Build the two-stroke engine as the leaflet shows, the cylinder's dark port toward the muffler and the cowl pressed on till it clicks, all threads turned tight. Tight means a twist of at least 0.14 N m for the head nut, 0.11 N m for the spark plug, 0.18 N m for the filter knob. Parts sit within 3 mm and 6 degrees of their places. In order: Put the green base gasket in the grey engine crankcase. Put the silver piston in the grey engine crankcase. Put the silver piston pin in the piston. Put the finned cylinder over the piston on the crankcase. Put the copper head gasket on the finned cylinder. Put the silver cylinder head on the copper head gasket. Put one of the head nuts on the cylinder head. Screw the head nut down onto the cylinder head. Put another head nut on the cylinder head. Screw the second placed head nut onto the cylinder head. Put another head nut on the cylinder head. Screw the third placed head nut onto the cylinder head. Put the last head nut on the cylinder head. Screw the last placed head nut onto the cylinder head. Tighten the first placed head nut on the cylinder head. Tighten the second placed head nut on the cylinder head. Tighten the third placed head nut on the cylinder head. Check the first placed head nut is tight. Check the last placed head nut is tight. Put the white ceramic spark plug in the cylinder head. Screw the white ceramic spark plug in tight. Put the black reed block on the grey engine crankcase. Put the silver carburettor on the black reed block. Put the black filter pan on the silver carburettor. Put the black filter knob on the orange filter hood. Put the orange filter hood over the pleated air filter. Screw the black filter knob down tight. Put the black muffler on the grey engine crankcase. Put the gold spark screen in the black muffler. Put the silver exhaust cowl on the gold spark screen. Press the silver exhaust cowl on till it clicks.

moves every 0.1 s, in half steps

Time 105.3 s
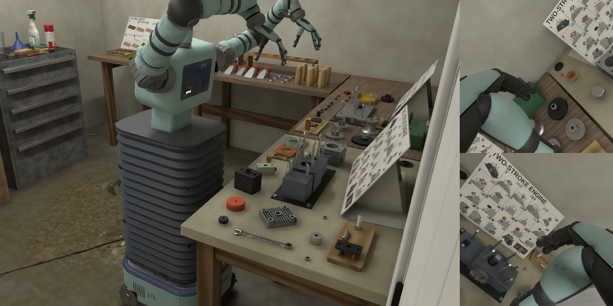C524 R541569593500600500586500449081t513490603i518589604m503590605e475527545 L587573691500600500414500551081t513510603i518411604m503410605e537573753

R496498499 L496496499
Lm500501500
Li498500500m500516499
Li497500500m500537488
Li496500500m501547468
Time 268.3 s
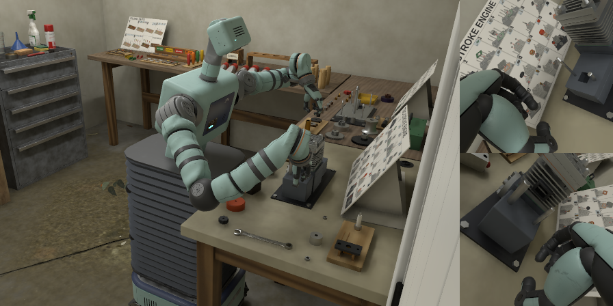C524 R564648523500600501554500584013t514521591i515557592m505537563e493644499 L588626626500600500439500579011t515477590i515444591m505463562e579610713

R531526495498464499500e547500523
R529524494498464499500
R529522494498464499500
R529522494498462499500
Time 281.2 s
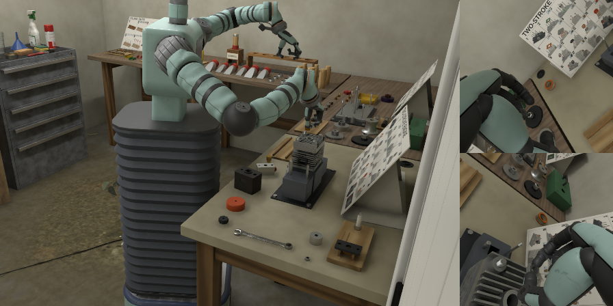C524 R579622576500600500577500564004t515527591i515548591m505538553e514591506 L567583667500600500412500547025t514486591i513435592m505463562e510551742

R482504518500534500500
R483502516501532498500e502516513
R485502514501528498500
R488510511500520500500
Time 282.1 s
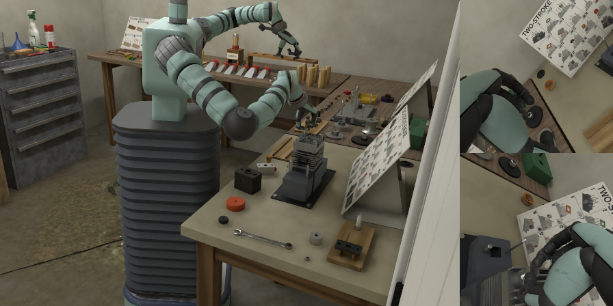C524 R575625581500600500592500539004t515527591i515548591m505538553e515595509 L567583667500600500412500547025t514486591i513435592m505463562e510551741

R499496498
R499496496
R499498496501500498500
R499502498
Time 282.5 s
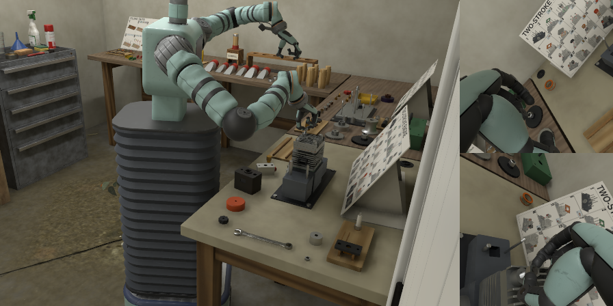C524 R575626580501600500592499539004t515527591i515548591m505538553e514595509 L567583667500600499412500547025t514486591i513435592m505463562e510551741

R497506497
R496510499
R498508499
R498504499
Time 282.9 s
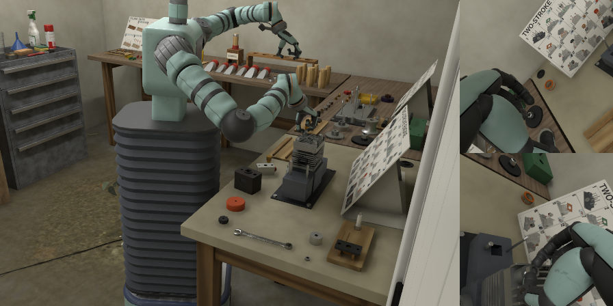C524 R575628580501600500592499539004t515527591i515548591m505538553e513597509 L567583667500600499412500547025t514486591i513435592m505463562e510551742

hold
hold
R499500498501502498500t500504499i501496498
Rt500499500i500500501
Ri500501500
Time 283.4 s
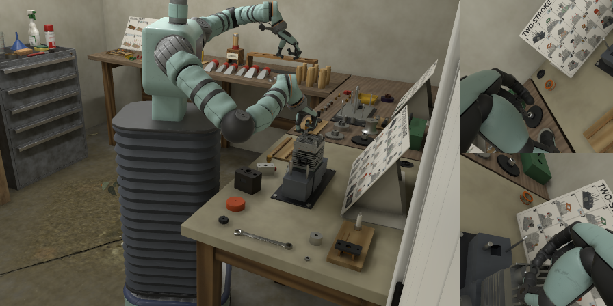C524 R575628580502600500592498538004t515526591i515548591m505538553e513597509 L567583667500600499412500547025t514486591i513435592m505463562e510551742

R498498499t500498500i500502500
Rt500498500i500503500
Rt500497500i500503500
Rt499496500i499506500m500499504
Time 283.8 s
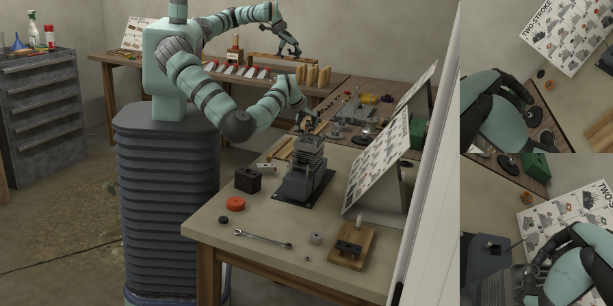C524 R575628580502600500592498538008t515524591i515551592m505538553e513597509 L567583667500600500412500547025t514486591i513435592m505463562e510551741

Rt499498500m500499506
R499496498t499500500m500499506
R502494486499500502500t500501500m500500505
R507494477499500504500m500500504
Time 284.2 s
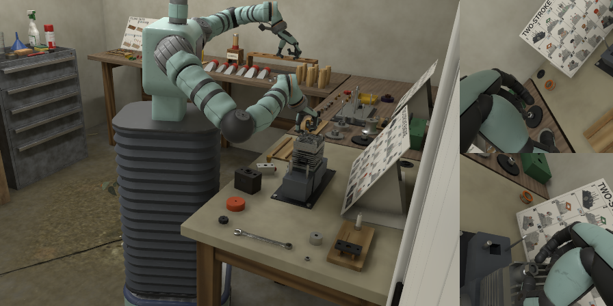C524 R575628579501600500592499538012t514522591i514556592m505536559e513596508 L567583667500600499412500547025t514486591i513435592m505463562e510551741

R515494486
R518496503
R505498516
R488498526
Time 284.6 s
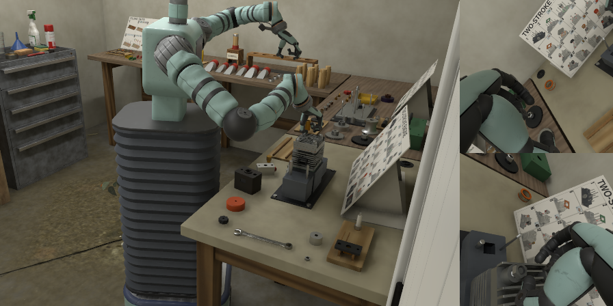C524 R578628579500600500592500538012t514522591i514556592m505536562e515596509 L567583667500600500412500547025t514486591i513435592m505463562e510551741

R485496535
R484496539t504501499
R468498522t509503499
R458498493t508504497
